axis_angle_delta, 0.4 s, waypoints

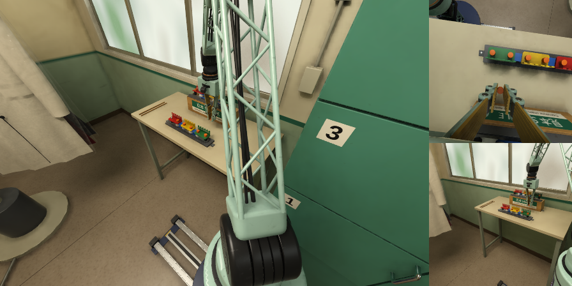R 563 -510 109, 0 -1 -100, 100 -1 0, 18. Base. Camera 31 144 665, 45 -58 -68, -79 -61 0

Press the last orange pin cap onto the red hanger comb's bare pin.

position: 0.4 0.3 0.2; rotation: 0.97 -0.05 0.24 0.5; gripper: 0.8
base: 0.0 0.0 0.0
